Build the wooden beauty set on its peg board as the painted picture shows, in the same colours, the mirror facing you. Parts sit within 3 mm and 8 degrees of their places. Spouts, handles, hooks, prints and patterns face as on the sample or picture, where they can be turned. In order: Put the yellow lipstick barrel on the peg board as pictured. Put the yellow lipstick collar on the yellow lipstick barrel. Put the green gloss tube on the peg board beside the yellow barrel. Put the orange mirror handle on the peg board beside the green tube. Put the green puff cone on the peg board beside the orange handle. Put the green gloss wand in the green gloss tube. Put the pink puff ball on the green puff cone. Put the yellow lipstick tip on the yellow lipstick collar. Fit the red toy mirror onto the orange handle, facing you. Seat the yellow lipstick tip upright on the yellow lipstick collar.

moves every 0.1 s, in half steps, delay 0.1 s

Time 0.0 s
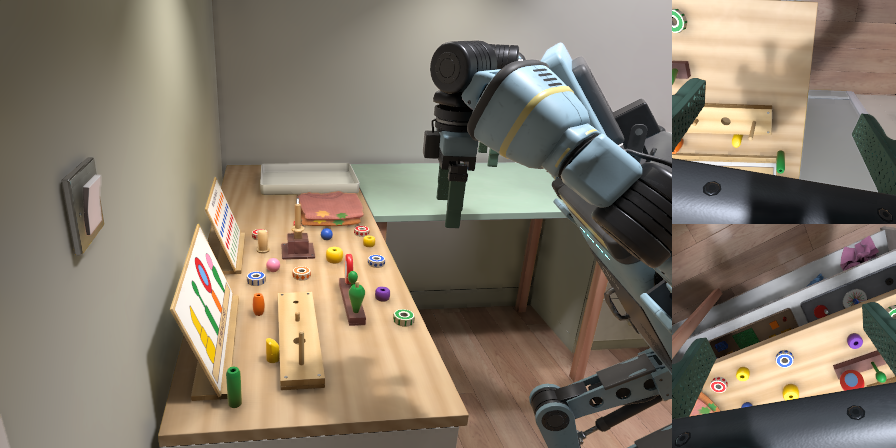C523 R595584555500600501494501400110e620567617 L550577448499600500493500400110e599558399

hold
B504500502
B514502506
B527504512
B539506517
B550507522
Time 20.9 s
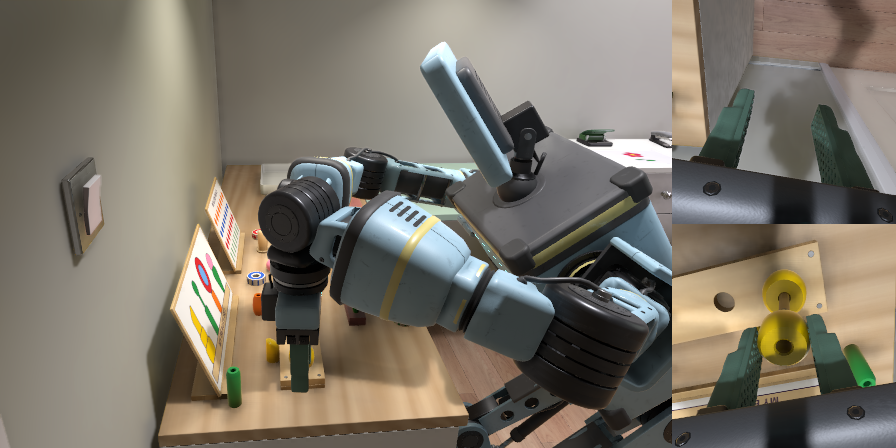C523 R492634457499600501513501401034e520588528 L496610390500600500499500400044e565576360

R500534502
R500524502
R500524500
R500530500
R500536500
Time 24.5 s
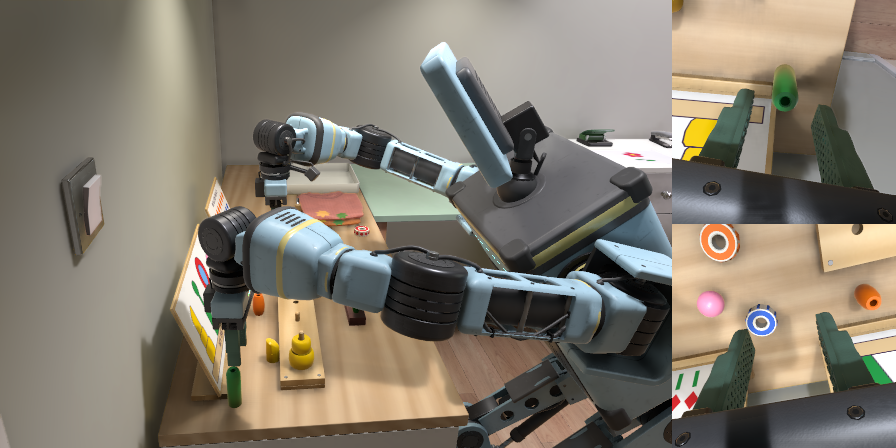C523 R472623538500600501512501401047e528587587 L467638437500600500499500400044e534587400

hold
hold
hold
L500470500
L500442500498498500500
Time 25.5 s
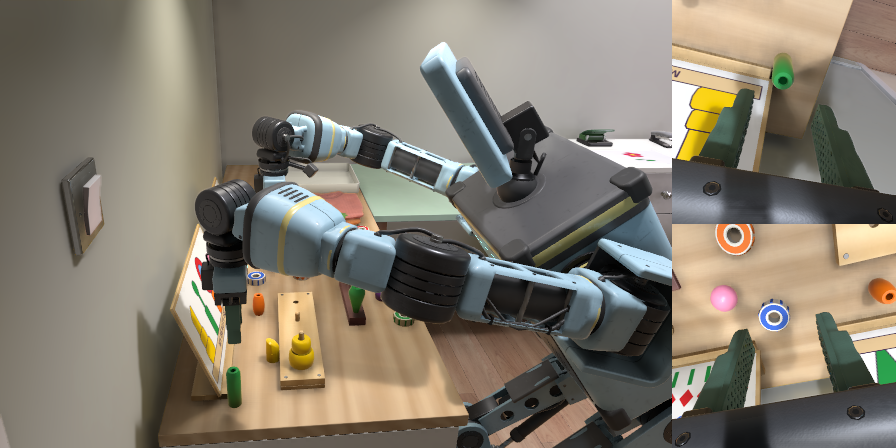C523 R472623539499600501513501401047e528587587 L466627437500600500524500403044e535582403

L500498500500464500500
L500500500500464500500
L498500500500464500500
L498500500500464500500
L500500500500464500500
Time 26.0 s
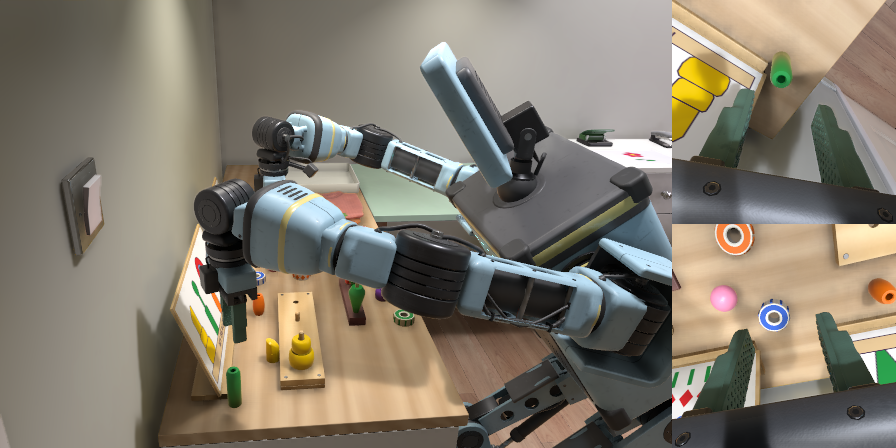C523 R472623539499600501513501401047e528587587 L466627437500600500553500415044e535581404

L500500498498464500500
L500500498498464500500
L498500500500464500500
L498500500500464502500
L500500500500464502500
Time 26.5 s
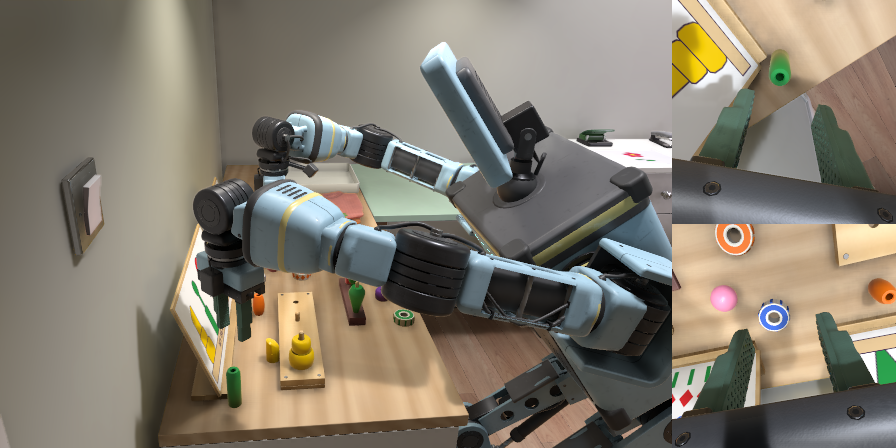C523 R472623539499600501513501401047e528587587 L466627437500600500579500439044e535581404

L500498498500464500500
L498500498500464500500e501492506
L498500500500464500500
L500498500500464500500
L500500500500464500500
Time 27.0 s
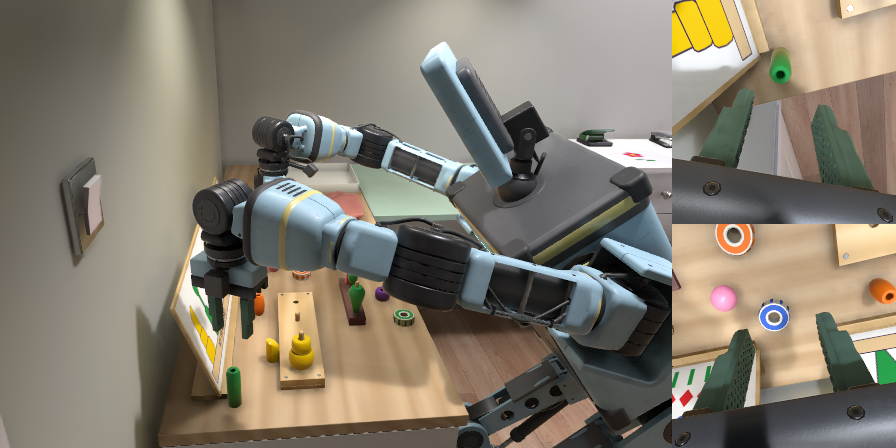C523 R472623539499600501513501401047e528587587 L466627437500600500595500470044e535579405

L500502500500464500500
L498500500500464500500
L498500500500464500500
L500500500500468500500
L500500500500480500500
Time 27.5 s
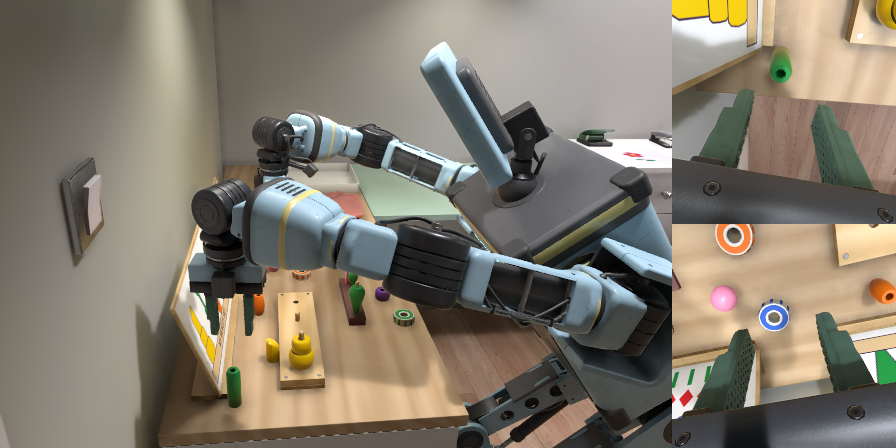C523 R472623539499600501513501401047e528587587 L465627437500600500600500503044e535579405

hold
hold
L500500500498484500500
L500500500498470500500
L498500500500464500500
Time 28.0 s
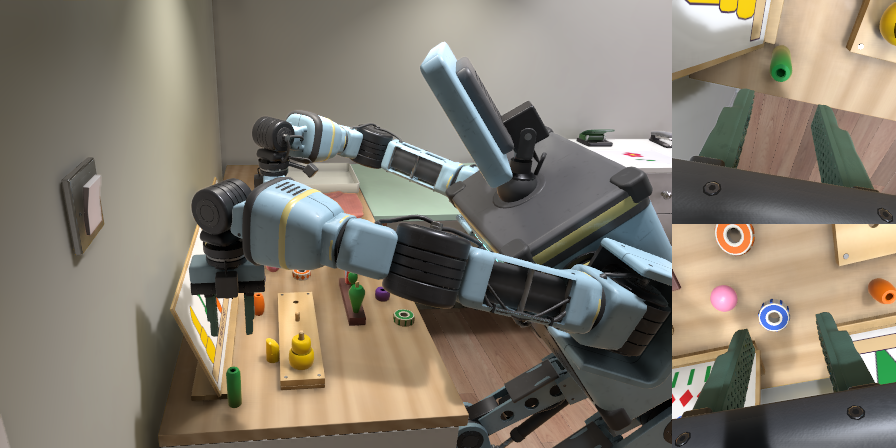C523 R472623539499600501513501401047e528587587 L465627437500600499598500518044e535579405

L498500498500464500500
L500502498500464500500
L500500500500464502500
L498500500500464502500
L498500500500464500500
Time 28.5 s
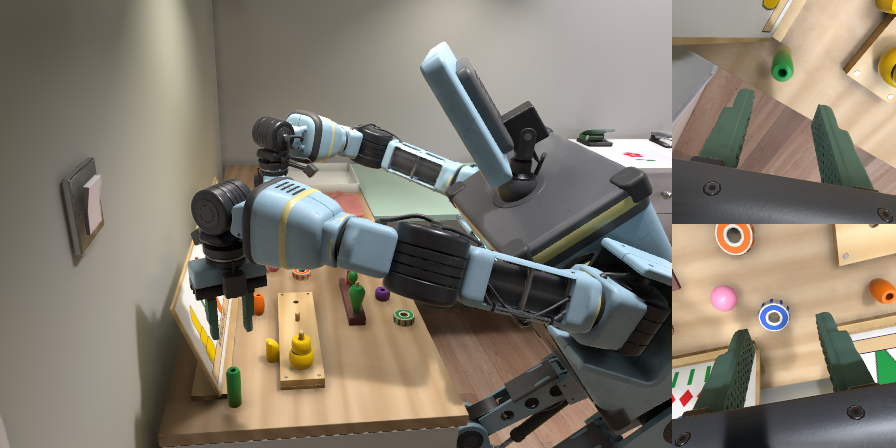C523 R472623539499600501513501401047e528587587 L465627437500600500584500554044e535579405

L498500500500464500500
L500500500500464500500
L500500500500464500500e503492504
L500500498500464500500
L498500500500464500500
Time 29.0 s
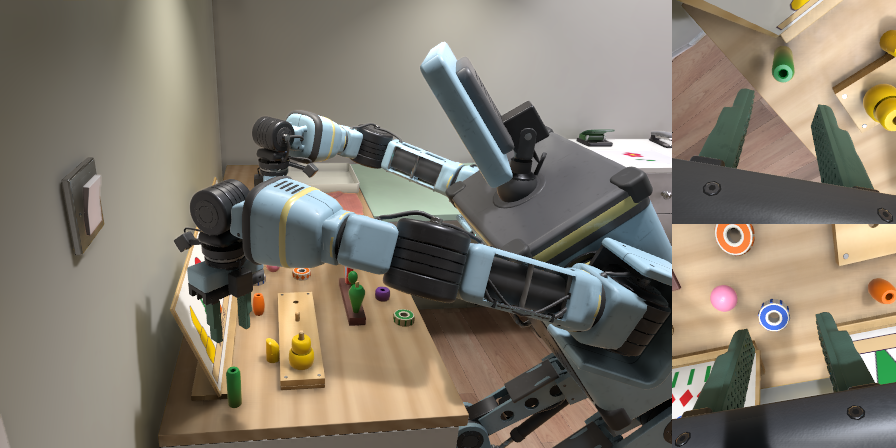C523 R472623539499600501513501401047e528587587 L465627437500600500563500578044e536578406

L498502500500464500500
L500502500500464500500
L500500500500464500500
L500500500498464500500
L500500500498464500500
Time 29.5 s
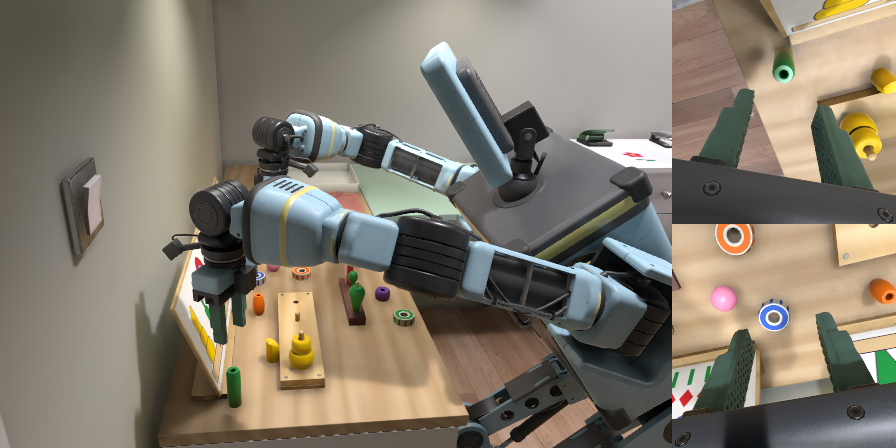C523 R472623539499600501513501401047e528587587 L464627437500600500529500596044e536577407

L500500500500466500500
L498500500500466500500
L498500500500464500500
L500504500500464500500
L498516498500470502500
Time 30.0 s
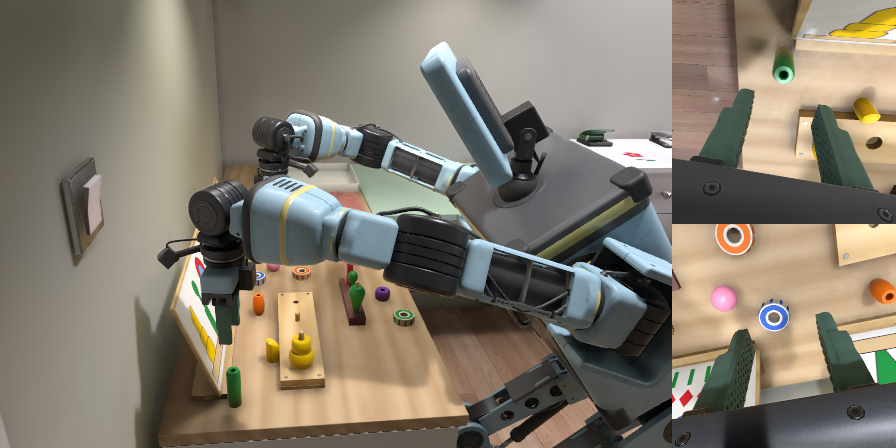C523 R472623539499600501513501401047e528587587 L464628437500600500495500600044e536577408

L498532498500478502500
L498548498
L498554500e495514497
L500534500500500500500e498506498
hold
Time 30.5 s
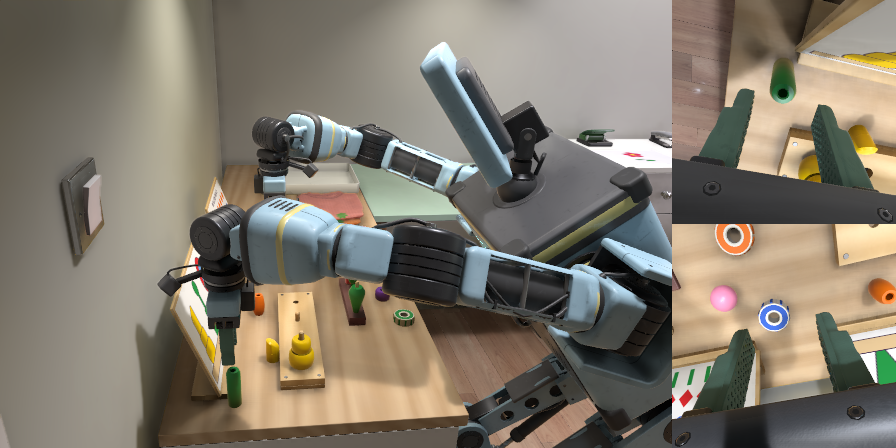C523 R472623539499600501513501401047e528587587 L464638437500600500488500599044e535580406

hold
L500500500
L500504500
L504520499
L506538499
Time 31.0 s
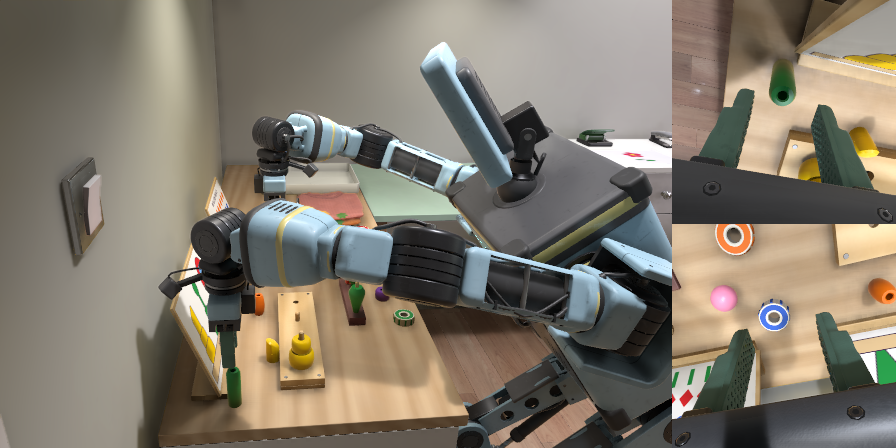C523 R472623539499600501513501401047e528587587 L464641437500600500488500599044e535581405

L504552499500502500500
L502556502
L500552502
L500546500
L500532498
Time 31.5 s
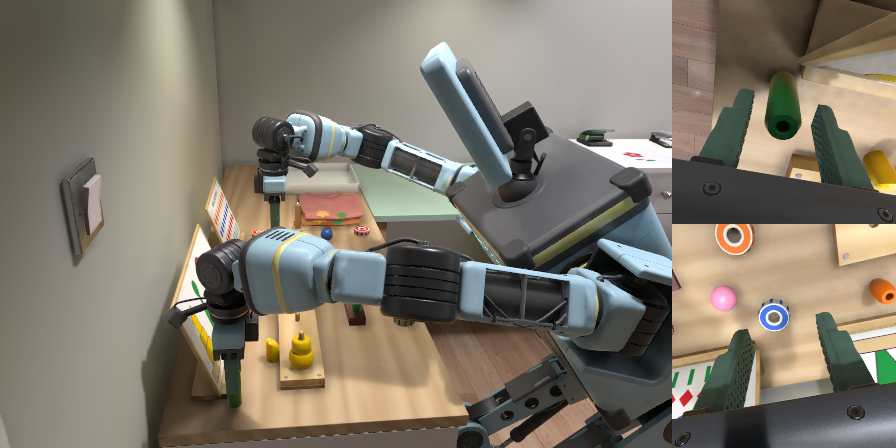C523 R472623539499600501513501401047e528587587 L465655437500600500489500599044e534587403

L500518500
L500506500
L500502500
L500500500500500500467
L500500500
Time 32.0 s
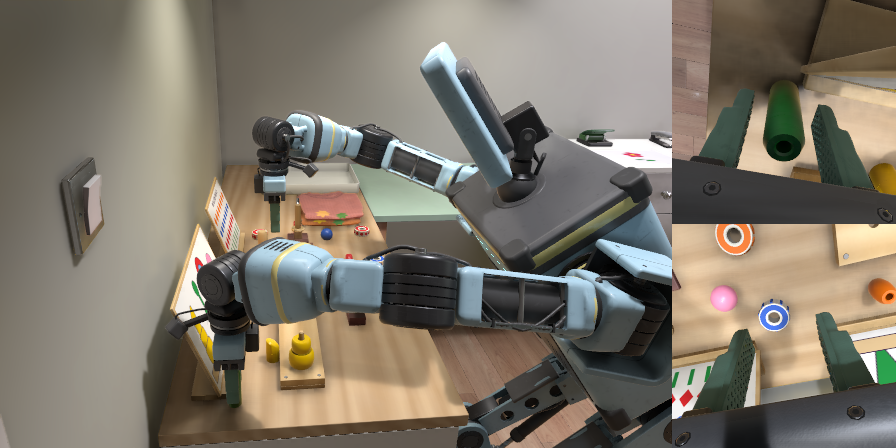C523 R472623539499600501513501401047e528587587 L465657437500600500489500599033e533588403

hold
hold
hold
hold
L500472500
L500444500
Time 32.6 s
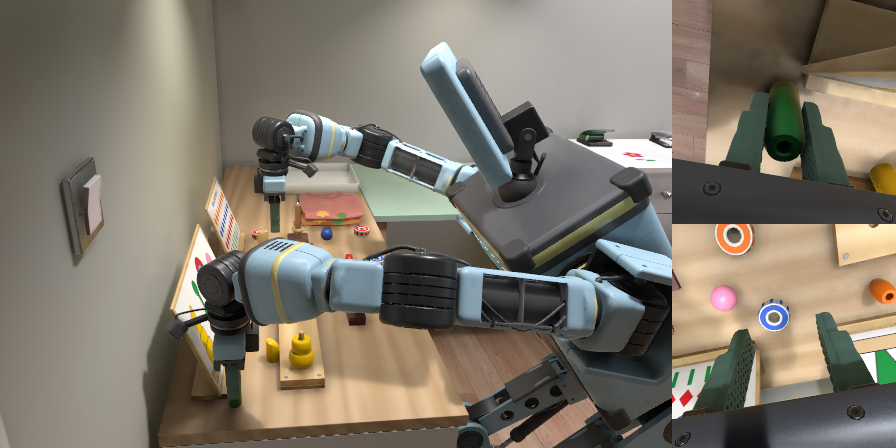C523 R472623539500600501513501401047e528587587 L465655437500600500489500599023e534587403

L500424500
L502420502
L506418511
L512422520500498500500
L519442533500488500500
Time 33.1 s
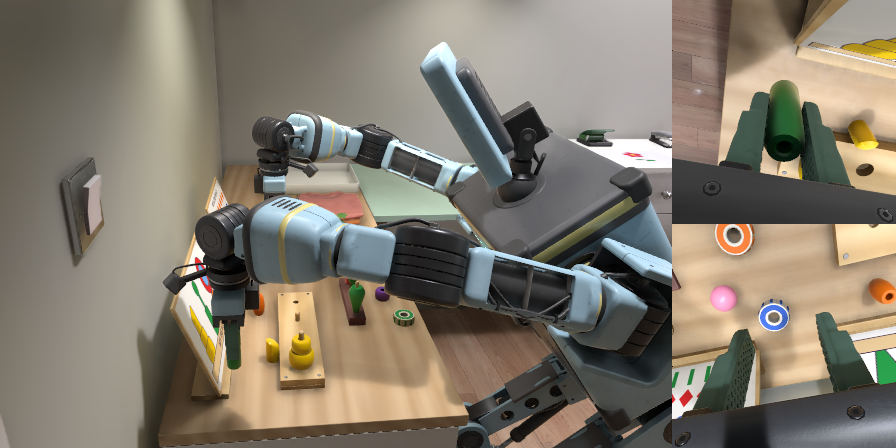C523 R472623539499600501513501401047e528587587 L466633439499600500489500599023e536577405

L528466545500476498500
L534490554500468498500e510470516
L537504562500466500500
L543514569500466500500e502488512
L546520574500464500500e500498510
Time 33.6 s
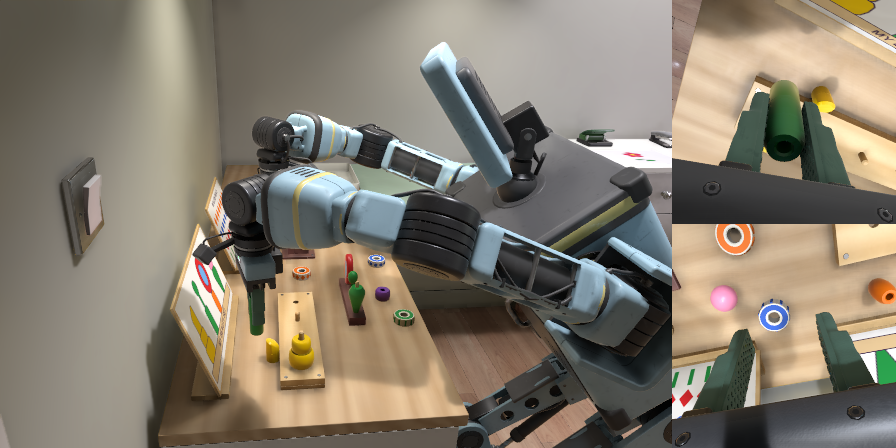C523 R472623539499600501513501401047e528587587 L477631456500600500458500591023e538570409

L546524574500464500500
L546524572500466500500
L543528569500466500500
L537534560500466500500
L525544540500478500500
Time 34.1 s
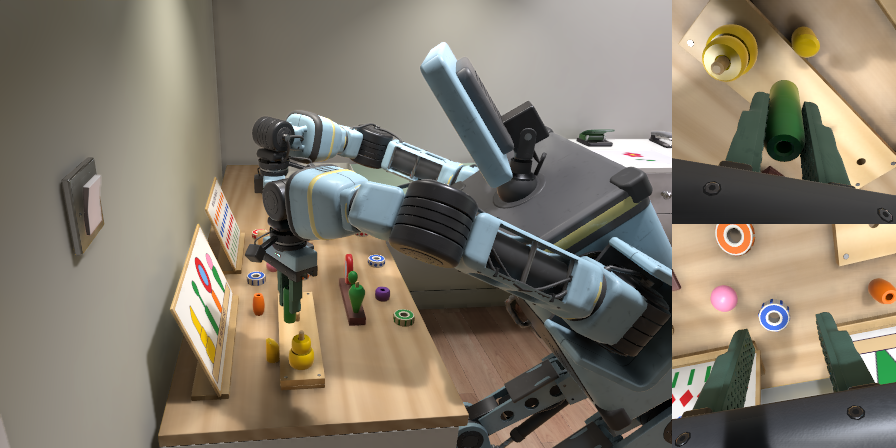C523 R472623539499600501513501401047e528587587 L489639475500600499431500573023e538569416

L512546520
L504530507
hold
hold
L500500500
L500504500
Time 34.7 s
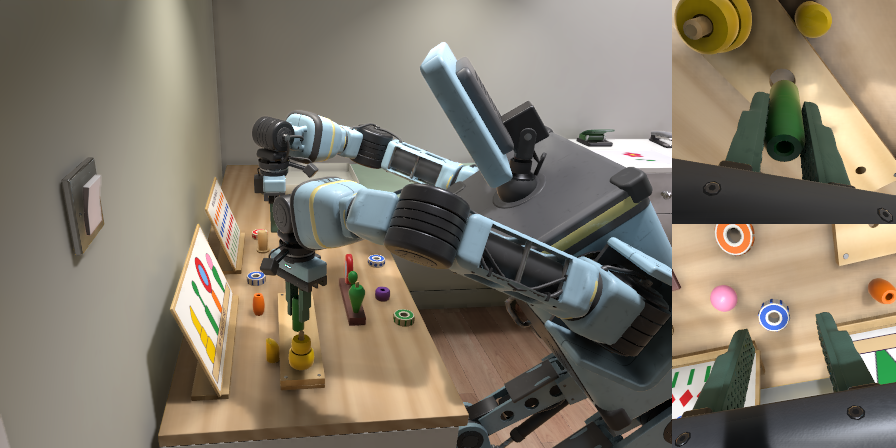C523 R472623539499600501513501401047e528587587 L490644476500600500431500572023e537571418

L502518500
L504532499
L502534498
L500526498
L500520500
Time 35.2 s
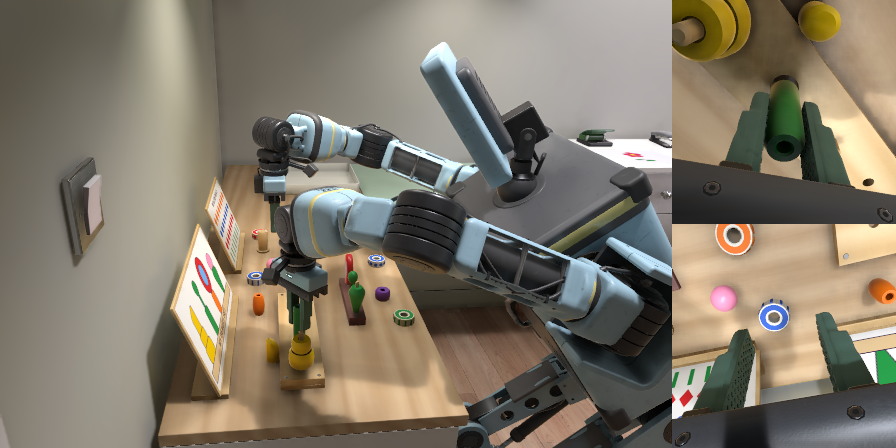C523 R472623539499600501513501401047e528587587 L490651476500600500431500572023e535574417

L502516500
L502518500
L500516500
L500510500500500500500
hold
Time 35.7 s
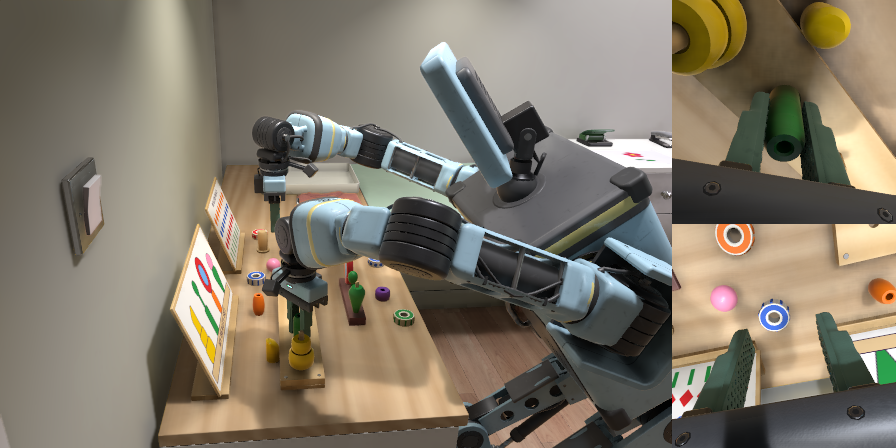C523 R472623539499600501513501401047e528587587 L490655476500600500431500572023e535576417

hold
L500504500500500500521
L500502500
hold
hold
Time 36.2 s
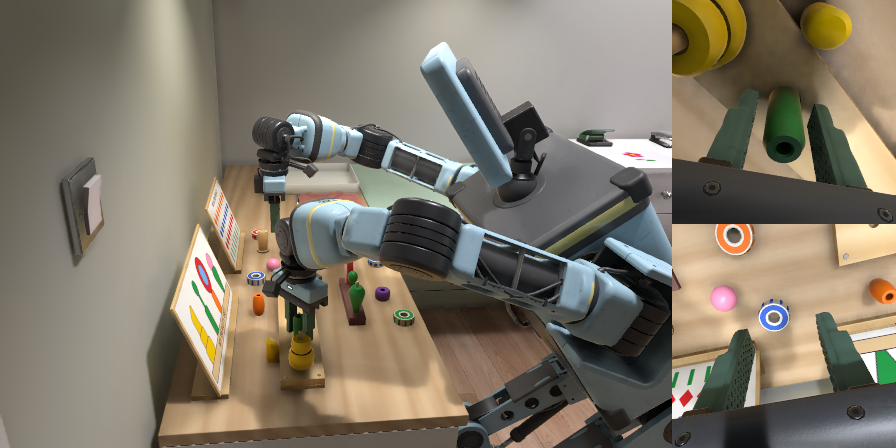C523 R472623539499600501513501401047e528587587 L490655476500600500431500572044e535576417

hold
L500494500
L500470500
R499502496 L500442500
R495516477 L500422498
R490532453 L505416495e514472487
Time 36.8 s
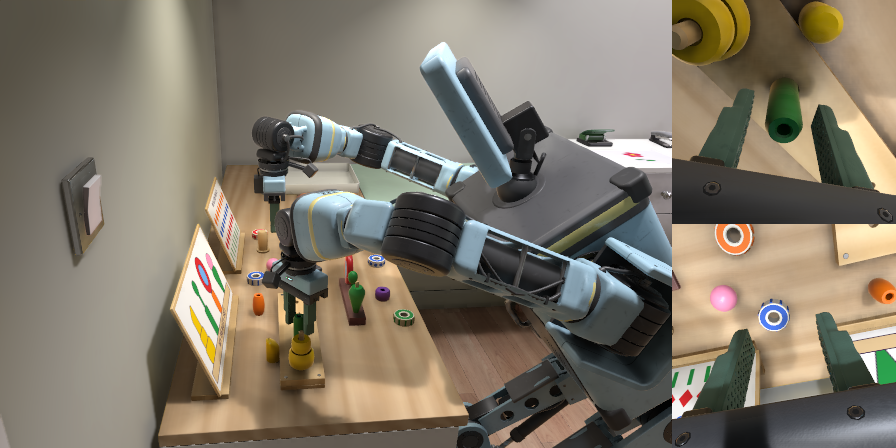C523 R472625537499600501513501401047e527588586 L491644476500600500431500572044e537571417

R486548433 L517416484e516472470
R486556421 L532426469e516482448
R484558415 L553448450e515502417
R485558417 L570470434e519514398
R487548429 L579484426e527518394
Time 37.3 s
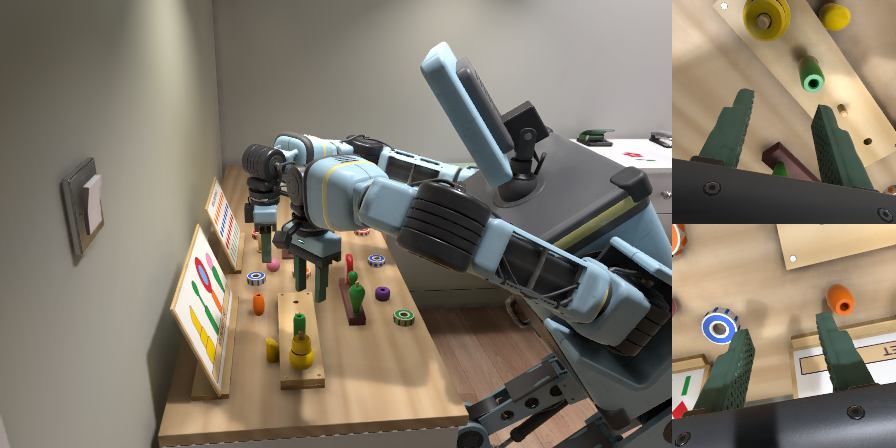C523 R467639516500600501513501401047e520593570 L502627465499600500431499572044e542568399

R489534447 L581492426e532520401
R494520471 L583496427e540518408
L583496427e544524409
R500500500 L582496426e549524414
L582496426
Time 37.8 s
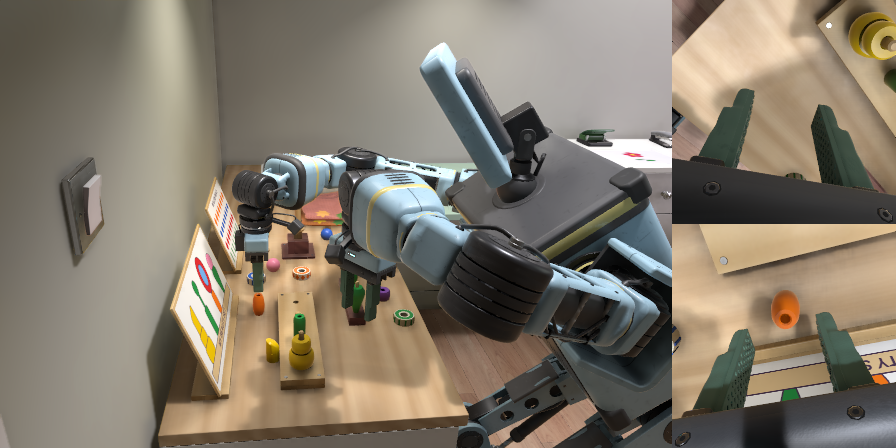C523 R466644508499600501513501401047e518596564 L524625445499600500431499572044e554574372

L582496426e563526421
L581496428e563536428
L571498438e561528440
L555498452
L531500473
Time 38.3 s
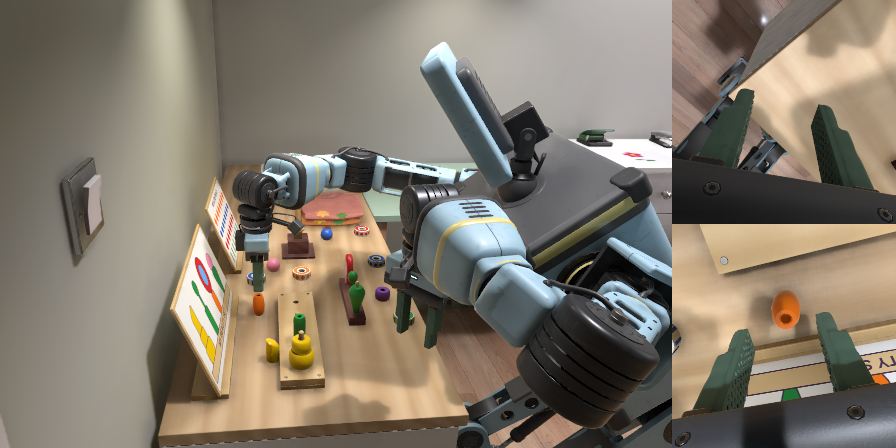C523 R466644508499600501513501401047e518596564 L542624428499600500430499572044e571581355

hold
L500500500
hold
R500502500
R500518498
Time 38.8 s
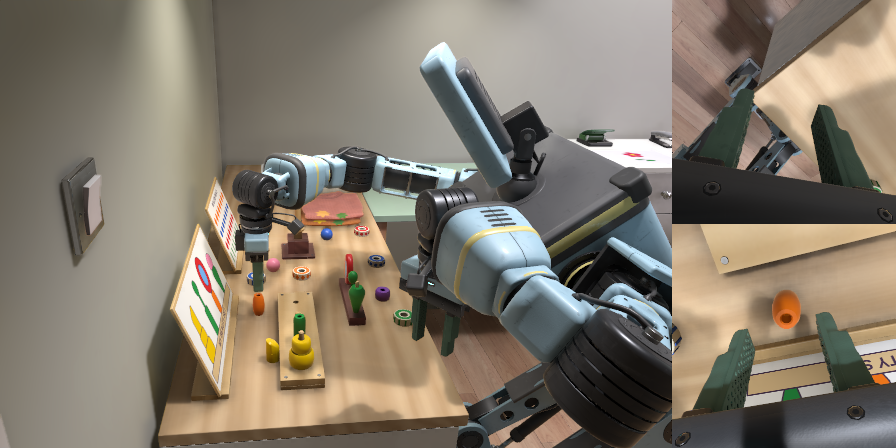C523 R466644508499600501513501401047e518596564 L545623425499600500431500572044e572581354

R498536498
R498548498
R498550500
R500546500
R498538500
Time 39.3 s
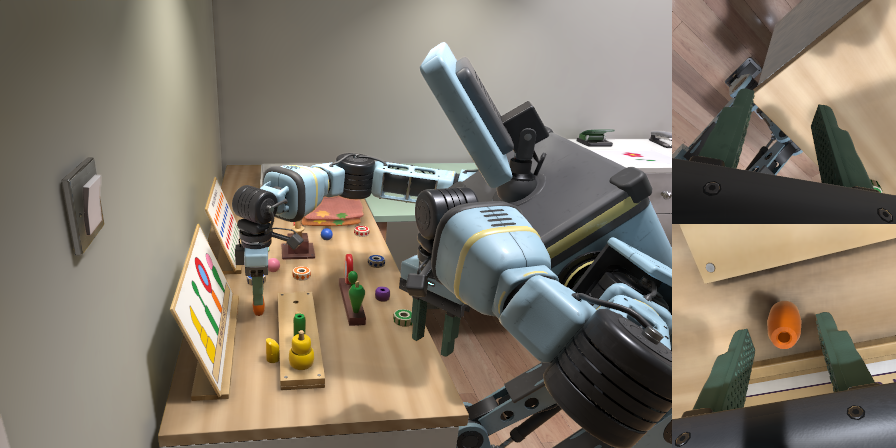C523 R465655508500600501513501401047e517602564 L545624425500600500431500572044e572581354

R500528500
R500516500
R500506500
hold
R500500500500500500467
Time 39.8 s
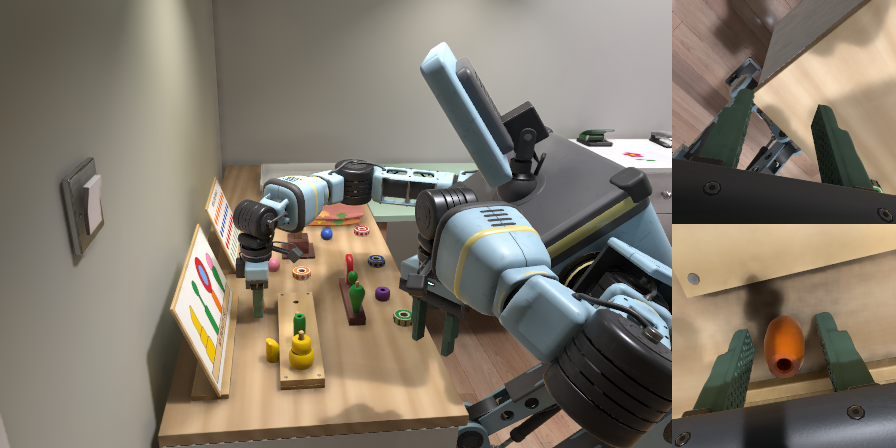C523 R465660508499600501513501401047e517604564 L545624425500600500431500572044e572581354

hold
hold
hold
hold
hold
R500478500
